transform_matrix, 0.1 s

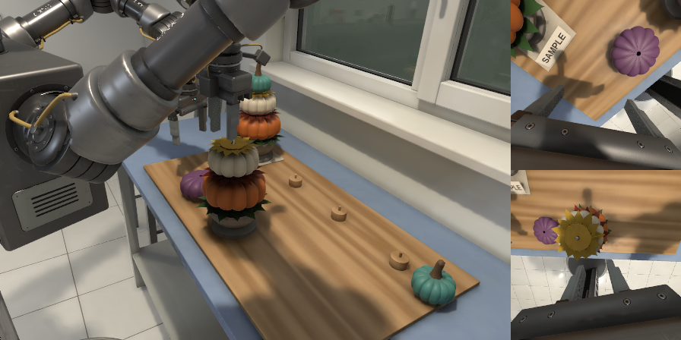R 356 -245 289, 1 4 -100, -4 -100 -4, 39. L 505 58 144, 0 -1 -100, -98 -22 0, 110. Base. Camera -135 -777 583, 65 59 -47, 68 -74 2
right matrix: 0.999 -0.040 0.014 0.356 -0.041 -0.999 0.036 -0.245 0.012 -0.037 -0.999 0.289; gripper: 0.039
left matrix: 0.216 -0.976 0.000 0.505 -0.976 -0.216 -0.007 0.058 0.007 0.001 -1.000 0.144; gripper: 0.110
base: 0.000 0.000 0.000

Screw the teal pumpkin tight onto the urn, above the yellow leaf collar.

right matrix: 0.994 0.113 0.006 0.382 0.113 -0.993 0.028 -0.310 0.009 -0.027 -1.000 0.287; gripper: 0.049
left matrix: 0.216 -0.976 -0.001 0.505 -0.976 -0.216 -0.006 0.056 0.005 0.002 -1.000 0.144
